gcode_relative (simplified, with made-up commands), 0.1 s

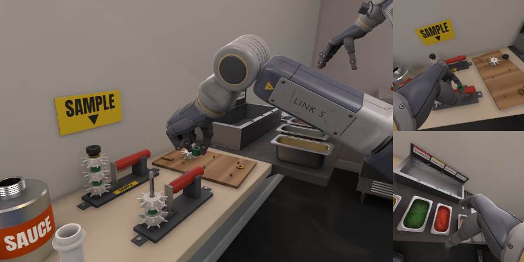R 485 -93 1098, 0 0 -100, 100 0 0, 96, tips 15 -12 123, 21 106 124, 4 106 125, -13 107 122, -28 104 102. L 459 560 936, 18 -33 -93, -88 -47 0, 7, tips 15 -31 124, 16 -60 125, 7 -45 62, -10 -43 56, -22 -42 51. Base. Camera 60 867 1133, 75 -58 -30, -61 -79 2

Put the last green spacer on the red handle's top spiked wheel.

T2 G91 G1 X-4.5 Y22.9 Z3.9 A-0.1 B0.0 C2.4 S0.0
